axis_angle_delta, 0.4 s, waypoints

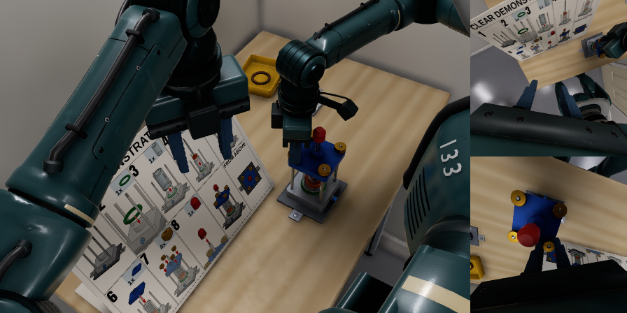R 390 -92 150, 0 0 -100, -56 83 0, 22. L 365 153 388, 1 -1 -100, -50 -87 0, 44. Base. Camera 88 381 794, 46 -47 -76, -76 -64 -6

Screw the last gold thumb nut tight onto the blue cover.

right position: 0.1 -0.1 -0.1; rotation: 0.00 0.00 -1.00 53.8; gripper: 0.0
left position: 0.0 -0.1 0.0
base: 0.0 0.0 0.0
